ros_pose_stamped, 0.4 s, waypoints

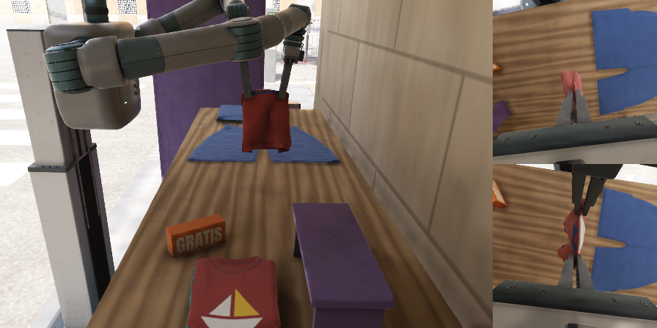R 611 160 313, -16 0 -99, 0 100 0, 7. L 492 158 314, 14 0 -99, 1 100 0, 7. Base. Camera 527 -1159 593, -3 92 -38, 100 3 1
right_pose: {position: {x: 0.6112, y: 0.1605, z: 0.3128}, orientation: {x: -0.002, y: -0.997, z: 0.001, w: 0.079}}
right_gripper: {position: 0.0074}
left_pose: {position: {x: 0.4916, y: 0.1584, z: 0.3140}, orientation: {x: 0.004, y: 0.997, z: 0.001, w: 0.071}}
left_gripper: {position: 0.0074}
base: {forward: 0.0000, left: 0.0000, turn_left: 0.000}

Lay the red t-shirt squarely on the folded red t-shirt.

right_pose: {position: {x: 0.6118, y: 0.1629, z: 0.3128}, orientation: {x: 0.013, y: -0.997, z: 0.002, w: 0.079}}
right_gripper: {position: 0.0073}
left_pose: {position: {x: 0.4919, y: 0.1570, z: 0.3139}, orientation: {x: -0.011, y: 0.997, z: 0.001, w: 0.071}}
